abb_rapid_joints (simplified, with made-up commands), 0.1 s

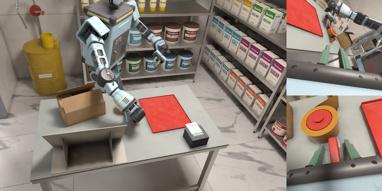R joints 61 44 -78 40 -66 100 34, 369 -404 27, -53 55 -64, 71 70 1, 56. L joints 30 46 -43 107 122 -53 -42, 352 85 181, -6 -98 -21, -78 -9 62, 25. Torso joints 510. Base. Camera 864 -1483 1124, -28 74 -61, 92 40 6
T_ROB_R: MoveAbsJ [61.4,44.1,-77.8,39.8,-65.8,100.5,33.8], v10, fine, tool0;
T_ROB_R: g_MoveTo 55.5;
T_ROB_L: MoveAbsJ [30.1,45.6,-43.2,106.5,121.5,-52.7,-41.8], v10, fine, tool0;
T_ROB_L: g_MoveTo 25.2;
Set_torso [509.8];
Set_base [0.0,0.0,0.0];

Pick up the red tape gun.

T_ROB_R: MoveAbsJ [61.0,43.4,-77.8,38.9,-65.9,100.1,33.2], v50, fine, tool0;
T_ROB_R: g_MoveTo 18.2;
Set_base [-0.1,-0.1,0.0];
